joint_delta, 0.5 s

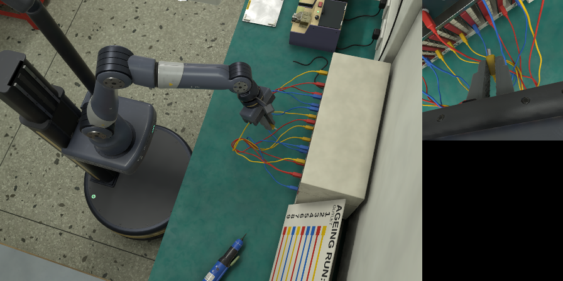R joints -17 32 68 -17 59 40, 627 116 1008, 43 -13 -89, -28 -96 1, 11. Torso joints 418. Base. Camera 749 -410 2248, -21 32 -92, 95 30 -11

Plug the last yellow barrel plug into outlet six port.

R539622337592495276489 B500500500
